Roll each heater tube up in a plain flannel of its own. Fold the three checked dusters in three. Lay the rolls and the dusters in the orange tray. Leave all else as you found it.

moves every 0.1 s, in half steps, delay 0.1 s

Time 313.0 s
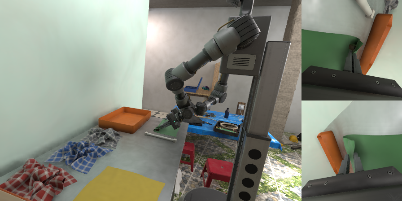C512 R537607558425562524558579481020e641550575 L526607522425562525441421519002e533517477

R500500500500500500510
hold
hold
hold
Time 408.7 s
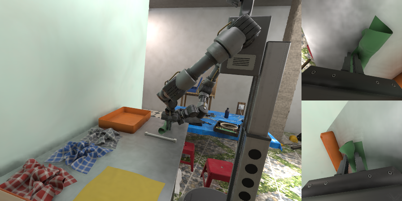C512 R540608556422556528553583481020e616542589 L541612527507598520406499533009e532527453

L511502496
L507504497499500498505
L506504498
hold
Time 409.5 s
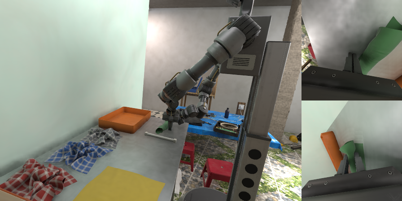C512 R540608556422556528552583481020e616542589 L543612526507598520406500534002e533528453

hold
hold
L500492500
L499482498500500500507
L496472495
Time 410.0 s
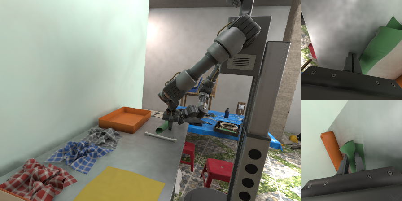C512 R540608556422556528552583481020e616542589 L543611526508598520406500534002e533528453

L493464492499500498528
L473454487497500488500
L453448485497500475524
L442466491498500468500
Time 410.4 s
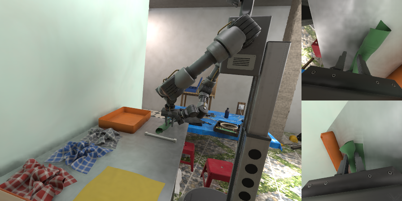C512 R540608556422556528552583481020e616542589 L538601524516597519406509534046e527523451

L444488499499498466510
L453502506501498470500
L464504508501498476500
L481502506500498485500
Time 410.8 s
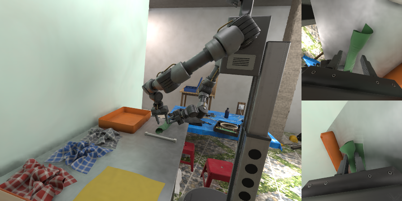C512 R540608556422556528553583481020e616542589 L528601524537591519410529533056e523516459

hold
hold
hold
hold
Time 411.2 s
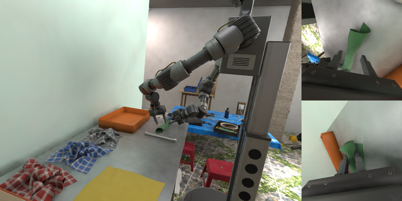C512 R540608556422556528552583481020e616542589 L527600524539590519411532532056e523515461

hold
L501508504
L504514505
L506518504
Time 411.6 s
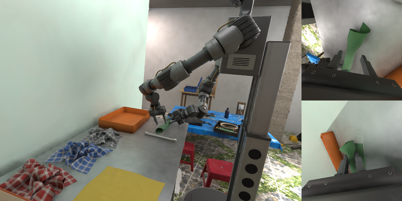C512 R540608556422556528552583481020e616542589 L527602525539590519411532532056e524515461

L505522502
L506524500
L508522499
L506518500
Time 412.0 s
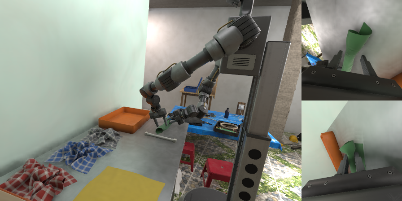C512 R540608556422556528553583481020e616542589 L529607525539590519411532532056e526517464

L506514498501500502497
L503510497
L503506497500500500500
L504504499500500500497
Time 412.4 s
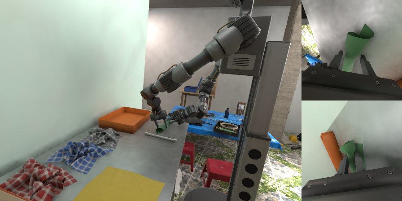C512 R540608556422556528552583481020e616542589 L529609525538590520410531532053e527518464

hold
L504502499500500500497
hold
L504500499500500500497
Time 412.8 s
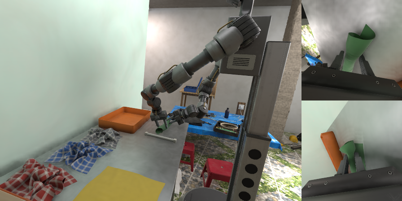C512 R540608556422556528552583481020e616542589 L530610525538590519411531532047e527518464

hold
L502500499500500500497
hold
L500500500500500500497
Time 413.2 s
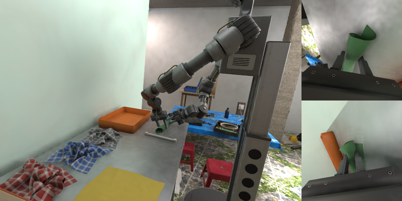C512 R540608556422556528552583481020e616542589 L531610524538590520411531532041e527519463

hold
L500500500500500500497
hold
L500500500500500500497
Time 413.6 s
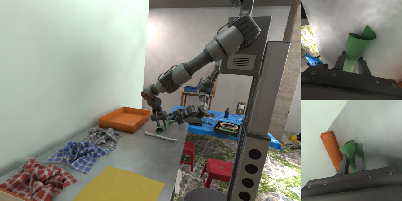C512 R540608556422556528552583481020e616542589 L531610524538590519411531532035e527519463

hold
L500498500500500500497
hold
L500500500
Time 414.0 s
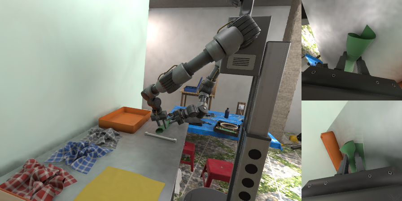C512 R540608556422556528552583481020e616542589 L531610524538590519411531532029e527519463

hold
hold
hold
L500500500500500500497
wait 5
L500500500500500500497
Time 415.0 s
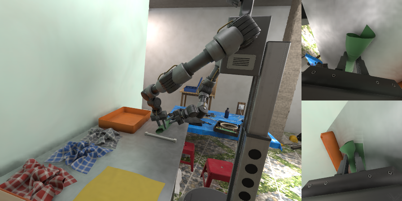C512 R540608556422556528552583481020e616542589 L531610524538590519411531532026e527519463

hold
L500500500500500500497
hold
L502500499500500500497
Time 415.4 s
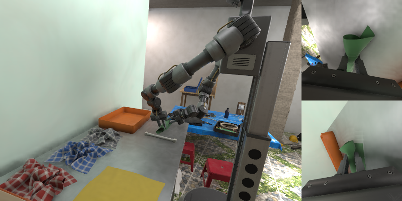C512 R540608556422556528553583481020e616542589 L530610525538590519411531532021e527519463

hold
hold
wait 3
R500498500500500500505
R500496500500500500510
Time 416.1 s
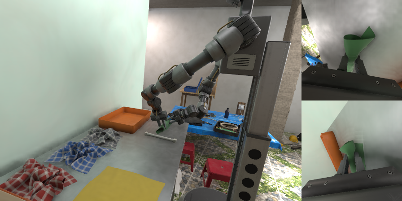C512 R540608556422556528553583481020e616542589 L531610524538590520410531532020e527519463

R500496500
R504500499
R509498496499500498500
R515494494498500494506
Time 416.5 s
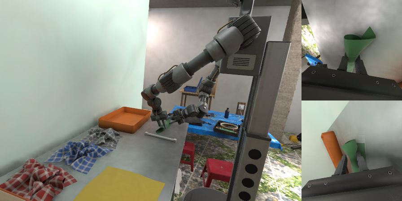C512 R540607556422556528553583481030e616542589 L531610524538590519411531532020e527519463

R520492492497500493500 L500498500
R524492490496500489508
R525484492493500483500 L500500500502500506500
R523472497491500478507e491482536 L500502500505500513500
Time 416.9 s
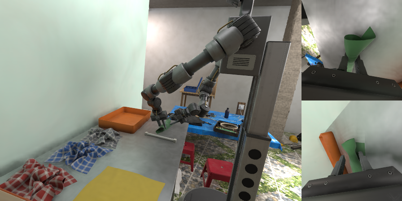C512 R545605554426562526558578479043e618542592 L531610524538590519410531532020e527519462

R518462501491500471500 L502502499508500520500
R516458502490500470500 L499502498510500524500
R514458507489500472500 L501502497510500524500
R512460514490500476500 L502502499506500521500
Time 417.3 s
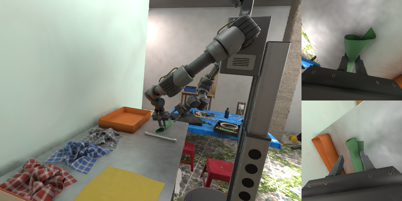C512 R549598554440577521573563474050e617537602 L531610524524594525407515534020e528524451

R510462520491500478500 L503500501506500519500
R511464522491500478500 L503500501506500515500
R512466525494500479500 L502502499505500513500
R511466528494500481500 L501500497505500513500
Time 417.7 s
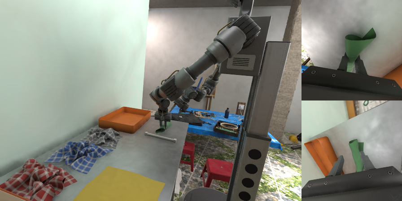C512 R551590558455588516583548470050e636543596 L531610524512595528406502534020e529526445

R507468527495500483500 L501502497506500515500
R507474527494500485500 L501502497507498519500
R504480520496500489500 L501502502507500519500
R502490510 L500502500505500513500
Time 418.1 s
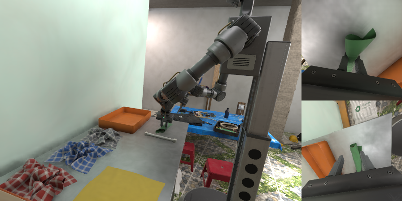C512 R553584563465593512588537469050e643549582 L531611524502595532406490534020e530528441

L502502499503500507500
hold
L501500502501500502500
hold
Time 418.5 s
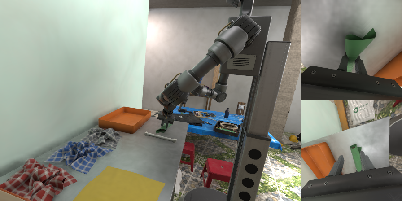C512 R554583564467594511588535468050e642549581 L532611524496594535407483533020e531529438

hold
hold
R494504496499500496500
R490510491496500491500
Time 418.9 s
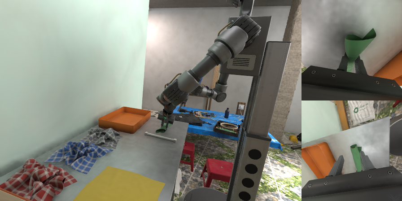C512 R553583564468594511588534468050e642549581 L532611524495594535407483533020e531529438

R483516485495502483500
R477520479493500477500
R471526477491500473500
R471530475488500470500
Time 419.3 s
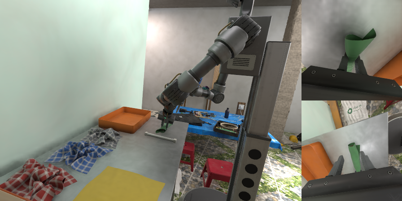C512 R549587561481598507592520467050e635551573 L532611524495594535407483533020e531529438

R469532476487500468500
R471532477489500468500
R475532482490500470500
R478532487490500470500
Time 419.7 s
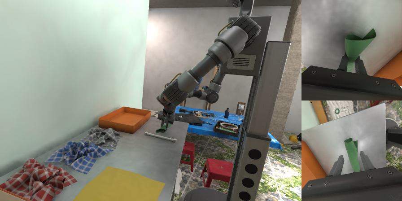C512 R543595556507600497594493466050e615549559 L532611524495594535407483533020e531529438

R482536492490500470500
R483536494490500470500
R485532495490500476500
R490522497493500483500
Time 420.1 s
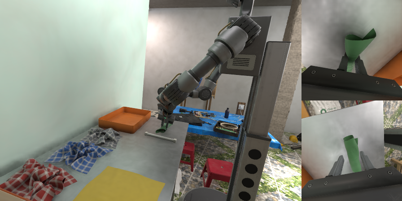C512 R539601554526596491590472468050e603544555 L532611524495594535407483533020e531529438

R497512499496500491500
hold
hold
hold
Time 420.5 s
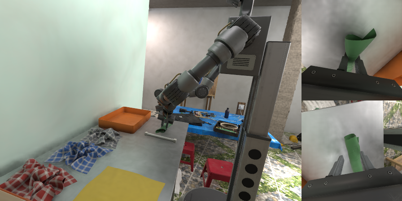C512 R538604554532594488589466469050e597541554 L532611524495594535407483533020e531529438

R503502501508498499500
R503504501516496498500
R503506501519494499500
R504508500517494500500
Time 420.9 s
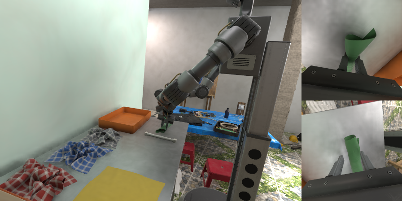C512 R539604554533594496589467468050e597541555 L532611524495594535407483533020e531529438

R504512500511496500500
R504516500
R506518498
R506518498
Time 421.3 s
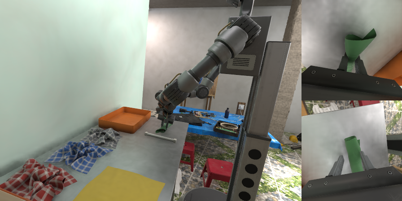C512 R540608554533594503590469468050e597541555 L532611524495594535407483533020e531529438

R506514498
R506510498500500500497
R504506499
R504504499500500500497
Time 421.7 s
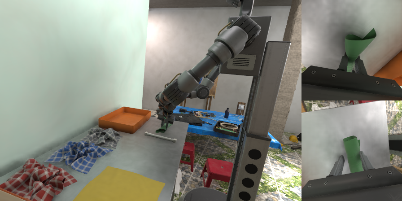C512 R541610553533594503590470468047e598541555 L532611524495594535407483533020e531529438

R504504499
R504504499500500500497
hold
R504504499499500498497
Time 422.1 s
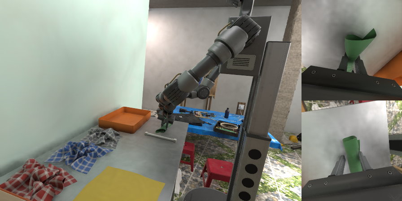C512 R541610553533595503590470468042e598542555 L532611524495594535407483533020e531529438

hold
R502502499499500498497
hold
R502502499500500500497
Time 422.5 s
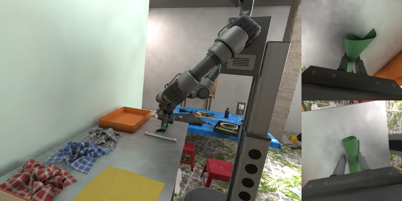C512 R541610553533594503590469468036e598542555 L532611524495594535407483533020e531529438

hold
R500502500500500500497
hold
hold
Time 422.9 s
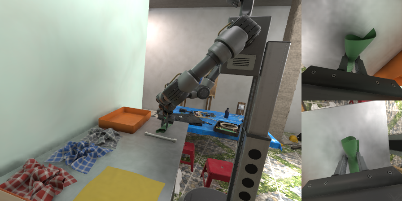C512 R542610553533594503590469468030e598542555 L532611524495594535407483533020e531529438

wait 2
R500500500500500500497
hold
R500500500500500500497
hold
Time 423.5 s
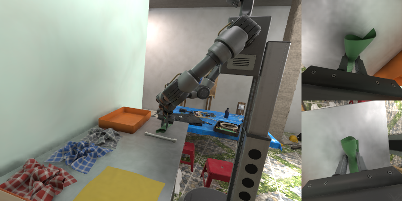C512 R542611553533594503589469468027e598542554 L532611524495594535407483533020e531529438

R498500501500500500497 L500502500
hold
R498500501498500501497
hold
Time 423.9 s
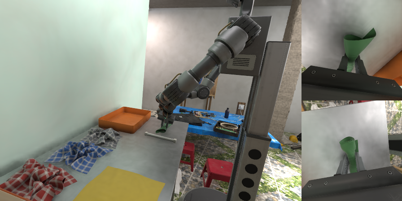C512 R542610553534594503589469468021e598542554 L531611524495594535407483533020e531529438

R500500500500500500497
R500500500501500502497
R500500500501500502497
R501502502500500500497
